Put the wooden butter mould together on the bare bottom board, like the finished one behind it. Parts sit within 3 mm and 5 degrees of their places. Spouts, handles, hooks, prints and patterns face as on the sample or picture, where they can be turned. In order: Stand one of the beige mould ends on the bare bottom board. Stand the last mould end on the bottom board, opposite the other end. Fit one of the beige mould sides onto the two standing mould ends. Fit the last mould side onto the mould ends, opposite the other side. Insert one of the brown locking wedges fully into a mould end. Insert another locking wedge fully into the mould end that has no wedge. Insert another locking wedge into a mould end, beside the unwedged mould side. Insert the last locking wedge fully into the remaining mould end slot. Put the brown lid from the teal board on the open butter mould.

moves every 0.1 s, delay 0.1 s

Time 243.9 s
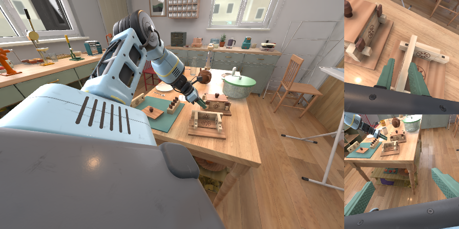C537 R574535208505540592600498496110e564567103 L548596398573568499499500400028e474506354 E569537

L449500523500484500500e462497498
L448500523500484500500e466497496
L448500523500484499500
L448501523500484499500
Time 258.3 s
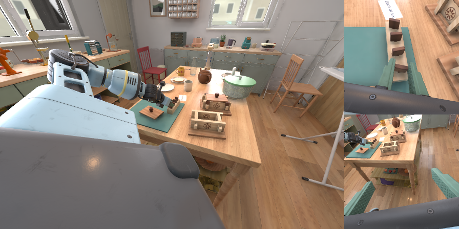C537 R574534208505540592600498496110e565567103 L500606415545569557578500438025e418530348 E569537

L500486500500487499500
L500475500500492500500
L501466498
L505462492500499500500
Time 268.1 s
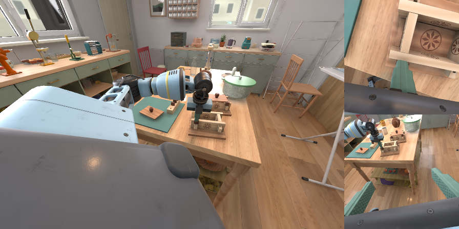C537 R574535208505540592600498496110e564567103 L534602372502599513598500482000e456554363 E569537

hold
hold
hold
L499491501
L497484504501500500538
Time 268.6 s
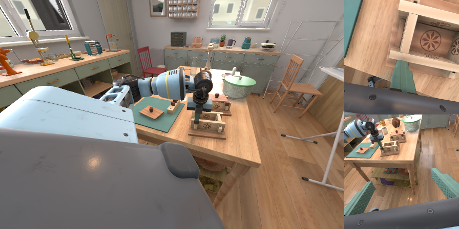C537 R574535208505540592600497496110e564567103 L534602372502599513598500482000e456554363 E569537

L489486518507501499500
L480491534513501498500
L474495545516501497500
L472498548517502496500
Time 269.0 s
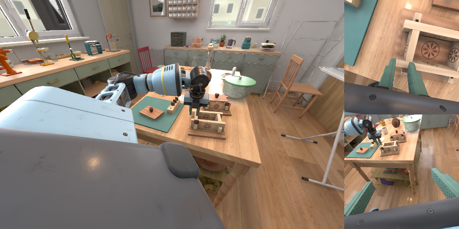C537 R574535208505540592600498496110e564567103 L529597380504597523598501481031e451551363 E569537

L472500548518502496500
L472500548519502496500e469481490
L472500547518502496500
L473500547518501496500
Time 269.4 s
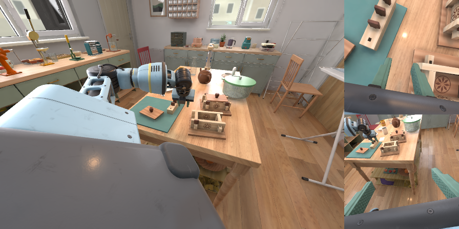C537 R574535208505540592600497496110e564567103 L517596401510587548598500478038e436542359 E569537

L474503544517501496500
L477505538515502496500
L484506527510501497500
L491507515506500498500
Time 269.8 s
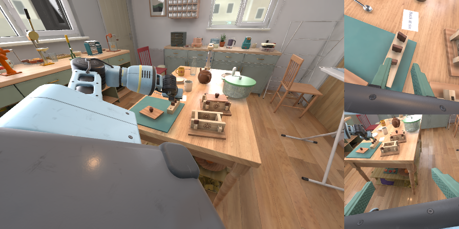C537 R574534208505540592600498496110e564567103 L506597420517572568597500476038e428535355 E569537

L497505507
L499502502501500500500
hold
hold
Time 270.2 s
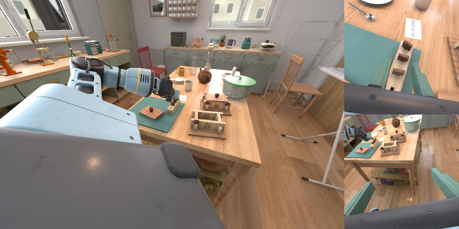C537 R574535208505540592600498496110e564567103 L504599424518568572597500476038e428535355 E569537

L500508500
L499515500
L499517500
L500514500
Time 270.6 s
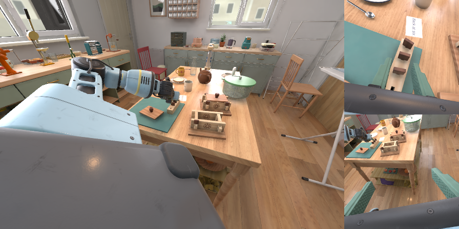C537 R574535208505540592600498496110e564567103 L503602424518568572597500476038e429536355 E569537

L501509500
L500503500
hold
L499500500500500500462
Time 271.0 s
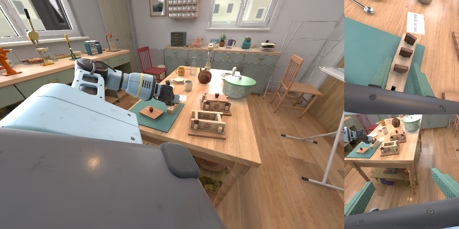C537 R574535208505540592600498496110e564567103 L503606424518568572597500476038e430537356 E569537

L500500500
hold
hold
hold
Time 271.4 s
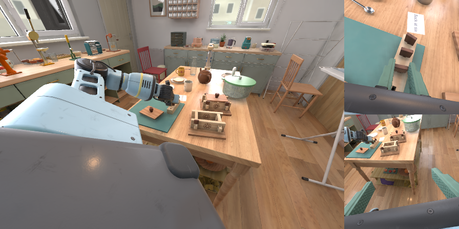C537 R574535208505540592600498496110e564567103 L503606424518568572597500476025e430537356 E569537

hold
L500492500
L500482500
L500471500
L501463498
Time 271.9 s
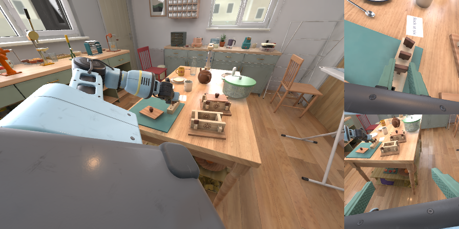C537 R574535208505540592600498496110e564567103 L503601424518568572597500476025e429536355 E569537

L509462490
L520467481500499500500e502506502
L529479473
L535489467500499500500
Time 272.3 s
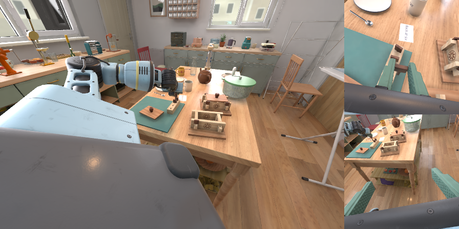C537 R574535208505540592600497496110e565567103 L509586418518567572597500477025e427534354 E569537

L538495465500498500500
L539498464
L539500464500499500500
L538500464500498500500
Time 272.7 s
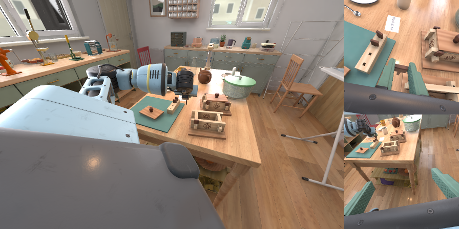C537 R574534208505540592600498496110e564567103 L526584403516568572598500478025e438543360 E569537

L537500464
L538500464500499500500
L538501464500499500500
L538502464500499500500e552520498
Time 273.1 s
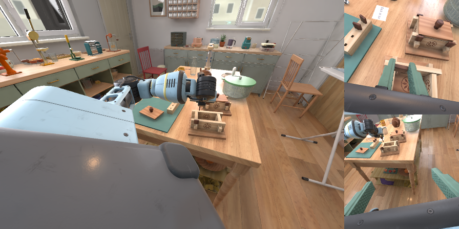C537 R574534208505540592600497496110e565567103 L542584387515568572598500480025e457555363 E569537

L538504464500498500500e551512496
L537506465e548504494
L532510469e540500493
L527513475500499500500e533496493
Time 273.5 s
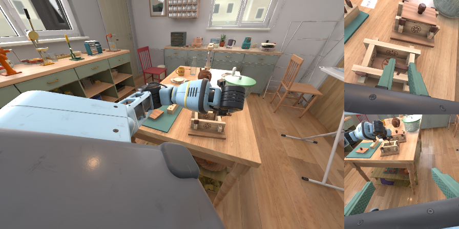C537 R574534208505540592600498496110e564567103 L559586371513568572598500482025e479561362 E569537

L517515484e522494495
L508514492e510494498
L502509498
hold
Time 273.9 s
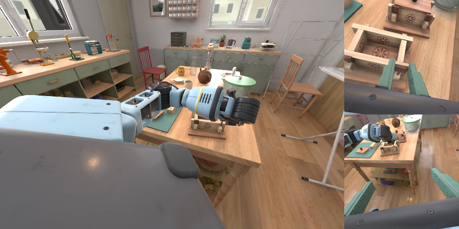C537 R574534208505540592600497496110e564567103 L565592365512568573599500483025e490559360 E569537

L500501500
hold
L500500500
hold
L500501502501500500500
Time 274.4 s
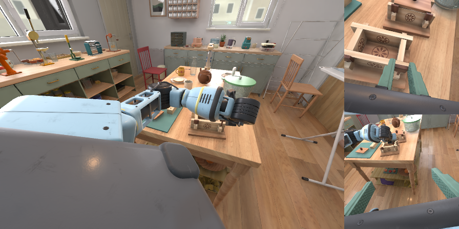C537 R574534208505540592600498496110e564567103 L565592365512568572599500483025e490559360 E569537

L501504507
L502506508501501501500e499495501
L501507505e499494501
L500506501501500500500e501497500
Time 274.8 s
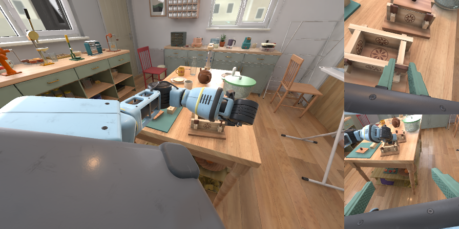C537 R574534208505540592600498496110e564567103 L566594367512567573598501483025e489558360 E569537

L500507499
L500507498501500499500
L499510498
L500510499
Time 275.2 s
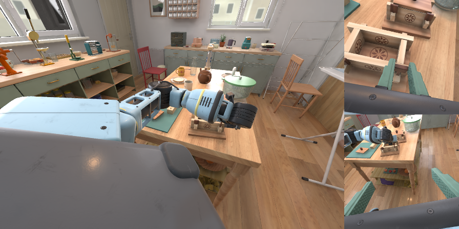C537 R574534208505540592600497496110e565567103 L566596367513565575599500483025e490558360 E569537

L500509500
L500508501499500501500
hold
L500508501
L500507501
L500504501e499496501
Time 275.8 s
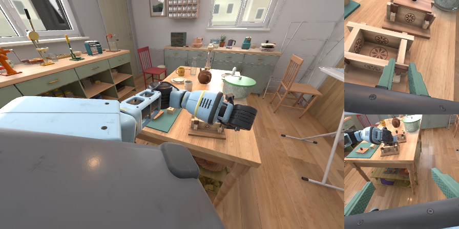C537 R574535208505540592600497496110e565567103 L566596367513564575599500483025e490558360 E569537

L500502501e500493501
L500501501498500501500e500493501
L500500502497500501500
L500500502497500501500
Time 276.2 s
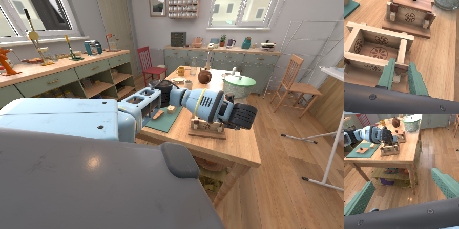C537 R574535208505540592600497496110e564567103 L566596367513565575599500483025e490556360 E569537

L500500502498500501510
L500500501499500500509
hold
hold
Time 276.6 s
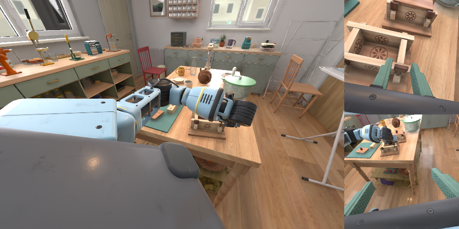C537 R574534208505540592600498496110e564567103 L566596368512568572598501483034e489555360 E569537

hold
hold
L500491500
L500484500499500501500
L499486500492500502500
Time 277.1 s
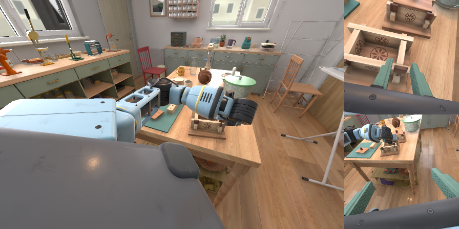C537 R574534208505540592600498496110e564567103 L566593368512568572598500483034e489555360 E569537

L499493499486500503466
L500497499483500503500
L501501499481501503500
L500502500481500503500
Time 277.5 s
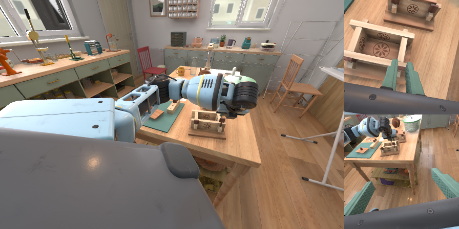C537 R574534208505540592600498496110e564567103 L566591367509582556598501482009e488552361 E569537

L499502499481500503500
L500502499481500503500
L500502499482500503500
L500502498484500503500
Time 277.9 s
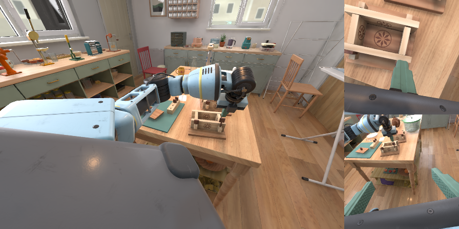C537 R574534208505540592600498496110e564567103 L566591367505595530598500482000e487552361 E569537

L500502499486500502500
L500506499491500501500
L500510499496500501500
L499511498e500501500
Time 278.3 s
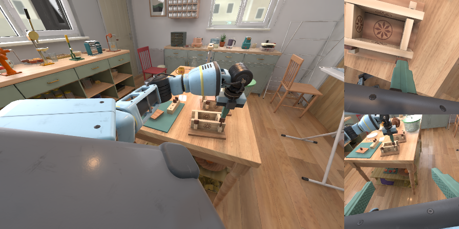C537 R574534208505540592600498496110e564567103 L565593366502599513598500482000e488552361 E569537

L499510497e497499501
L500511499e499503500
L500516501e498505500
L501521503e498505500
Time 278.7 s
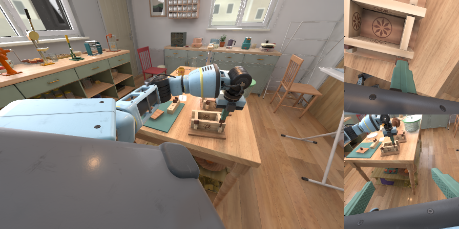C537 R574534208505540592600497496110e565567104 L566596366503599513598500482000e489553361 E569537

L500524503e500509499
L500527504e499510499
L500530504e499510499
L500527504e499507500
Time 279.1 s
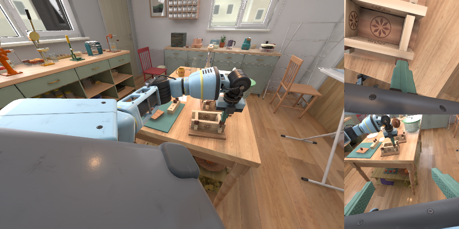C537 R574535208505540592600497496110e565567104 L567599366503599513598499482000e489554362 E569537

L500523504
hold
hold
L500524504
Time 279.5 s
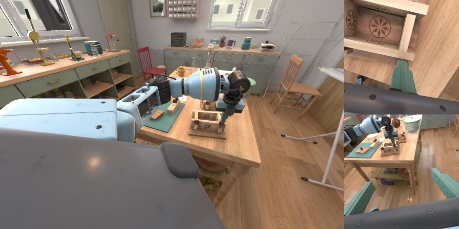C537 R574534208505540592600497496110e565567104 L566599366503599513598500482000e489554362 E569537

L500528504
L500529504
L500529504
L500530505
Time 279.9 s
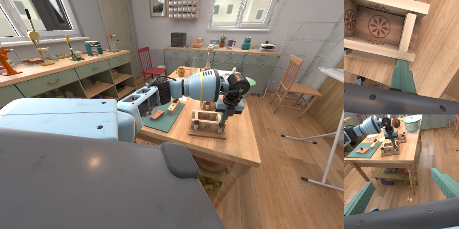C537 R574534208505539592600497496110e565567104 L567601366503599513598499482000e489555362 E569537

hold
hold
L499525505
L499521504
L499517504
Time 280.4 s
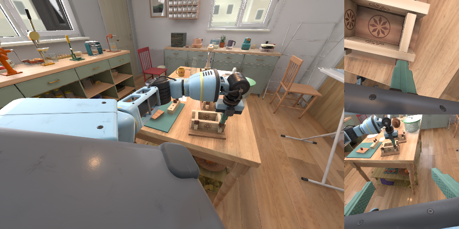C537 R574534208505540592600497496110e565567104 L567601366503599513598499482000e489555362 E569537

L498512503
L498508502
L498504502
L498503502
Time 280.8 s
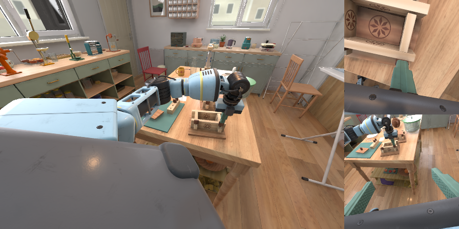C537 R574534208505540592600497496110e565567103 L566600366502599513598500482000e488554361 E569537

L499502502
L499501502
L499500502
L499499501
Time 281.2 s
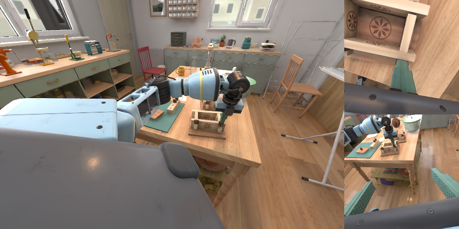C537 R574534208505540592600497496110e565567103 L566600366502599513598500482000e488554361 E569537

L500499501
L500499501
hold
hold
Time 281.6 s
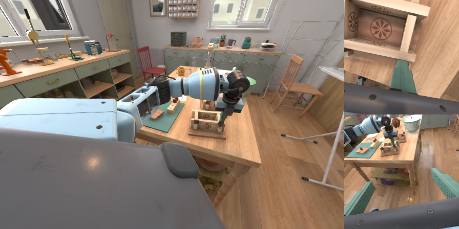C537 R574534208505540592600497496110e565567103 L565600367502599513598500482000e488554361 E569537

hold
L500504500
L500508500
L499510500
L499514501
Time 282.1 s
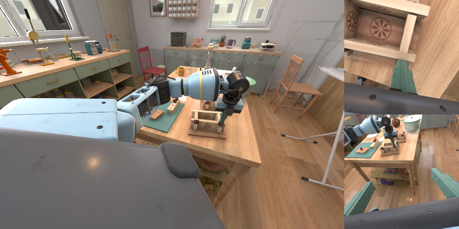C537 R574534208505540592600497496110e565567103 L566600366502599513598500482000e488554361 E569537

L499518503
L500522504
L500526505
L499529505
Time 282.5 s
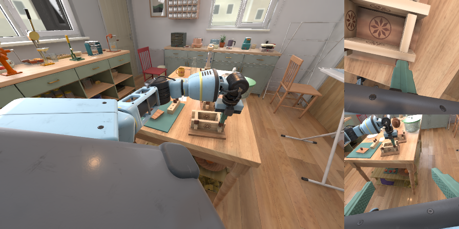C537 R574534208505540592600497496110e565567104 L566601367503599513598499482000e488555362 E569537

L499530505
hold
hold
hold
